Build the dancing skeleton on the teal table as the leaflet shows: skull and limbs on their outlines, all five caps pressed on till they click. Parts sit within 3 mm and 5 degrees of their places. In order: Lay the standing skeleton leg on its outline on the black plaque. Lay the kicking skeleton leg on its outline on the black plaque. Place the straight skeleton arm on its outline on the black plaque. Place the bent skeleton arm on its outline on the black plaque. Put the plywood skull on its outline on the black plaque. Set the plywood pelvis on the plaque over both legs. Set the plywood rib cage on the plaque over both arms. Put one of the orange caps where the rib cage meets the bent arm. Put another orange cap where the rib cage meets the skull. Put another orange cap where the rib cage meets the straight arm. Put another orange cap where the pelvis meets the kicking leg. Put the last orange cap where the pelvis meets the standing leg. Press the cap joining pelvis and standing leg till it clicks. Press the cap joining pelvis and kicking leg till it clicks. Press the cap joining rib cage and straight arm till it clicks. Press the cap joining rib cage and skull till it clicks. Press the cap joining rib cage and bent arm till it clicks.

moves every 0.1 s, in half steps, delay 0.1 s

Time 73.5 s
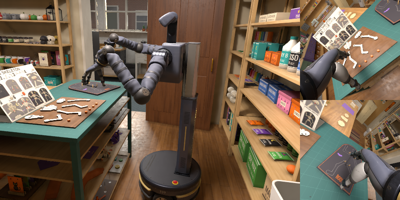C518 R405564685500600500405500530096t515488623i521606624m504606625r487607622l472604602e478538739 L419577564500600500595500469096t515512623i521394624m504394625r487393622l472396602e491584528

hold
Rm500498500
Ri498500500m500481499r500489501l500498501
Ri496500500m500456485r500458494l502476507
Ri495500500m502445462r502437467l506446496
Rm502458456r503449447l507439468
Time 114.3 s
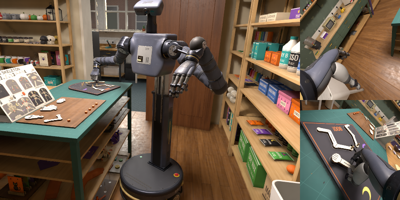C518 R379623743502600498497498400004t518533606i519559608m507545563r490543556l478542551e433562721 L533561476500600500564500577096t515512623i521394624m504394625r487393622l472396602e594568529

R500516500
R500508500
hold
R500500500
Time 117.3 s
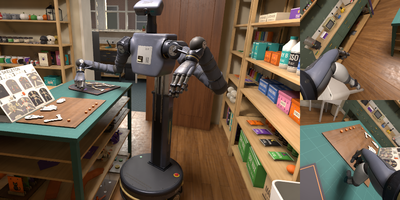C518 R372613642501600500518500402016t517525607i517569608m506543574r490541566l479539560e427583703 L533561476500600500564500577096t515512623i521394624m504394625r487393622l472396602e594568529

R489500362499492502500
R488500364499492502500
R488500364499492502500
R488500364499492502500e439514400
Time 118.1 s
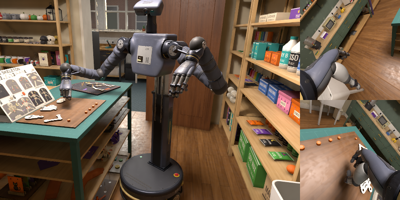C518 R369613586501600500529500404016t517525607i517569608m506543574r490541566l479539560e402586669 L533561476500600500564500577096t515512623i521394624m504394625r487393622l472396602e594568529

R488500364499492502500
R490500365499492502500
R490500374499494502500
R492504388499494502500
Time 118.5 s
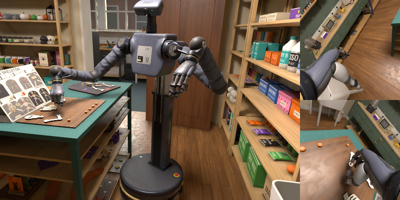C518 R366613552501600500536500407016t517525607i517569608m506543574r490541566l479539560e396581634 L533561476500600500564500577096t515512623i521394624m504394625r487393622l472396602e594568529

R492512409499494502500
R492522431
R493532456498498504500
R495538475
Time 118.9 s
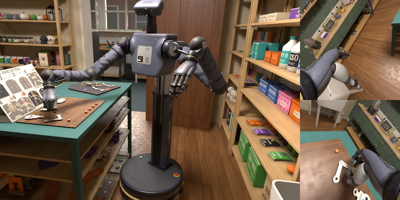C518 R366615535501600500539500408016t517525607i517569608m506543574r490541566l479539560e397575620 L533562475500600500564500577096t515512623i521394624m504394625r487393622l472396602e594568529

R496530489
R499518497500500500500
hold
hold
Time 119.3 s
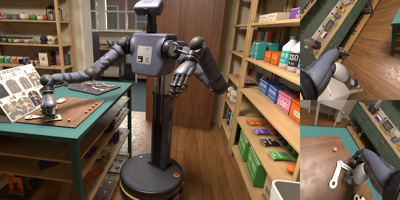C518 R365621532500600500540500408016t517525607i517569608m506543574r490541566l479539560e398574616 L533561476500600500564500577096t515512623i521394624m504394625r487393622l472396602e594568529

hold
hold
R499514502
R500526500
R500528500
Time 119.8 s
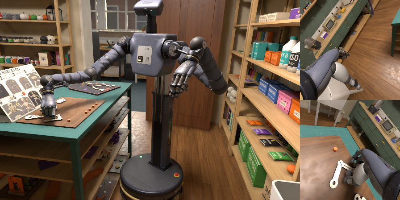C518 R365623532500600500540500408016t517525607i517569608m506543574r490541566l479539560e399574615 L533561476500600500564500577096t515512623i521394624m504394625r487393622l472396602e594568529

R500522500
R500514500
hold
hold
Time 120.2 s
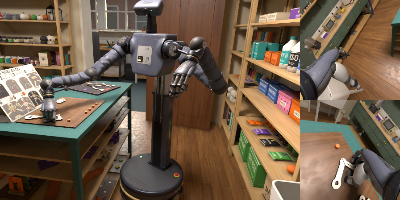C518 R365627532500600500540500408016t517525607i517569607m506543574r490541566l479539560e399575615 L533561476500600500564500577096t515512623i521394624m504394625r487393622l472396602e594568529

hold
Rt500505500i500495501
hold
Rt501504500
Rt501502500i501495500
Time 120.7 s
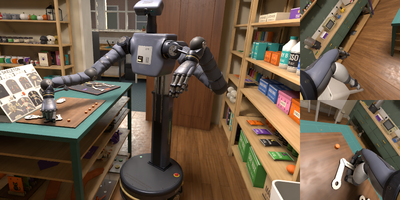C518 R365627532500600500540500408010t517529607i517565608m506543574r490541566l479539560e399575615 L533561476500600500564500577096t515512623i521394624m504394625r487393622l472396602e594568529

Ri501495500
Rt500502500i501495500
Rt500503500i500495500
Rt500499500i500499500
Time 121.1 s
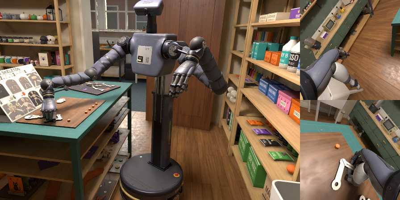C518 R365627532500600500540500408005t518531607i518559608m506543574r490541566l479539560e399575615 L533561476500600500564500577096t515512623i521394624m504394625r487393622l472396602e594568529

Rt500502498i500497498m500500499r500500499l500500499
Rt501505497i501495497m500500497r500500497l500500497
Rt501508497i501494497l501500497
Rt500506497m500500497r500500497
R500496500t500507497i502492497m500500497r500500497l501501497
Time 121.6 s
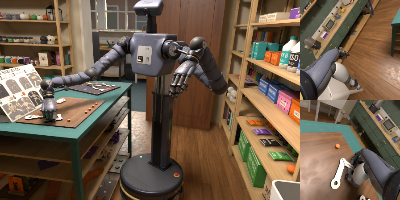C518 R365627532500600500540500408004t518532606i518559607m507543571r490540563l479539557e399575615 L533561476500600500564500577096t515512623i521394624m504394625r487393622l472396602e594568529

R500486500m500500497
R498468508m500500497r500500497l500500498
R496448525499502502500m500500497r500501497l500500498
R493444553500506500500
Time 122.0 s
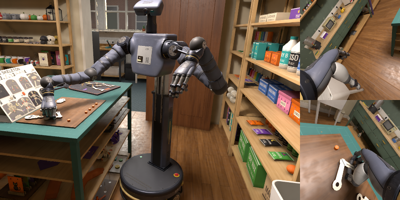C518 R365620534500600500539500408004t518532606i520559608m507543567r490541559l479539554e398576619 L533562475500600500564500577096t515512623i521394624m504394625r487393622l472396602e594568529

R488452581500510500500m500500497r500501498l500501498
R482468605501512498500
R481484622501514498500i500492495m500501498r500501498
R481496630501514498500
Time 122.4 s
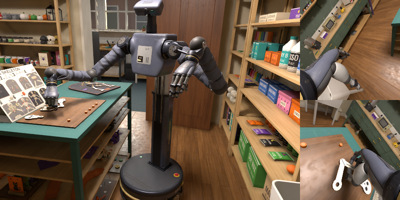C518 R362613552499600500532500405004t518533607i519559608m507543564r490541557l479540552e396580633 L533561476500600500564500577096t515512623i521394624m504394625r487393622l472396602e594568529

R481500630501514498500m500501499l500501499
R481500630500516500500
R481500631500516500500e523504610
R481502631501514498500e526498603
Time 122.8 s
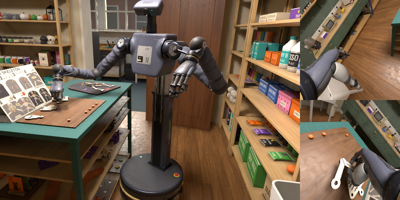C518 R358613581499600499521500402004t518533607i518559608m507545563r490542556l478541551e398584660 L533561476500600500564500577096t515512623i521394624m504394625r487393622l472396602e594568529

R481502631501514498500e528490599
R481500631501516498500e533486595
R481500631501516498500e538486584
R480502629501516498500
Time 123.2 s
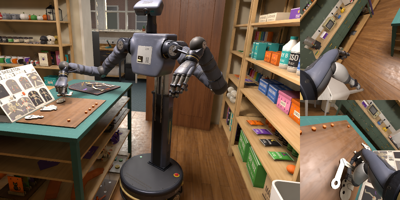C518 R354613610500600499509499400004t518533607i518559608m507545563r490542556l478541551e404582682 L533561476500600500564500577096t515512623i521394624m504394625r487393622l472396602e594568529

R480502629501516498500
R481502631503514499500
R480502633502514501500
R480504633500516500500
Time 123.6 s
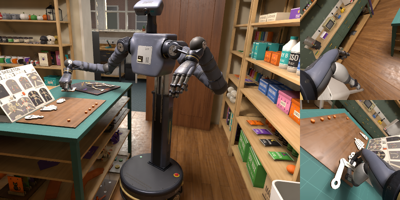C518 R349612638500600500498500400004t518533607i518559608m507545563r490542556l478541551e414579697 L533561476500600500564500577096t515512623i521394624m504394625r487393622l472396602e594568529

R480504633501516498500
R481504631501516498500
R481504631501516498500
R481504631503516499500
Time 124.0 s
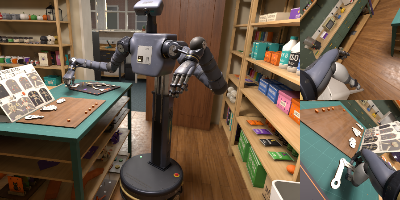C518 R345613667500600499486499401004t518533607i518559608m507545563r490542556l478541551e420577705 L533561476500600500564500577096t515512623i521394624m504394625r487393622l472396602e594568529

R481502631503516499500
R483504622500514500500
R486504607500512500500
R489508588503510499500
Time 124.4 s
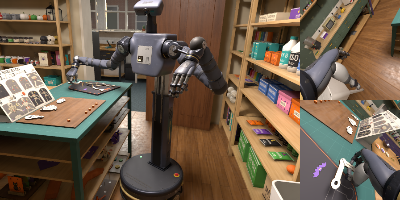C518 R341613694500600499475499403004t518533607i518559608m507545563r490542556l478541551e421572709 L533561476500600500564500577096t515512623i521394624m504394625r487393622l472396602e594568529

R491516567503508499500
R495522545500506500500
R496516525500504500500
R499510511
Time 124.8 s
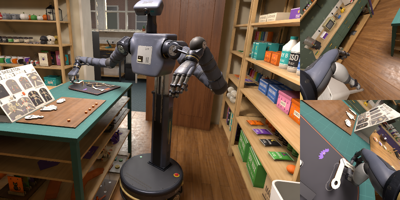C518 R339616707500600499470499405004t518533607i518559608m507545563r490542556l478541551e418568710 L533561476500600500564500577096t515512623i521394624m504394625r487393622l472396602e594568529

hold
hold
hold
R500506500500498500500
R498510499498496499500
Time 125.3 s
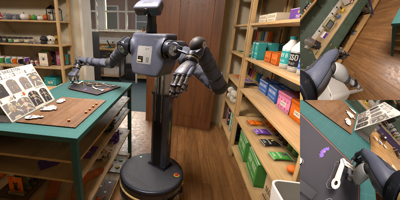C518 R339616707500600500470500405004t518533607i518559608m507545563r490542556l478541551e417568710 L533561476500600500564500577096t515512623i521394624m504394625r487393622l472396602e594568529

R498512499
R500514500
R500516500
R500516500
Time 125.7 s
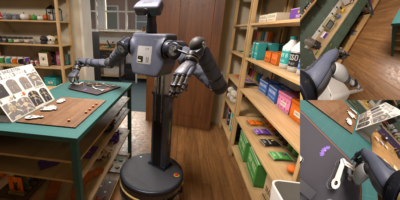C518 R339619707501600499472499404004t518533607i518559608m507545563r490542556l478541551e416568709 L533561476500600500564500577096t515512623i521394624m504394625r487393622l472396602e594568529

R500520500
R500522500
R500520500
R500516500
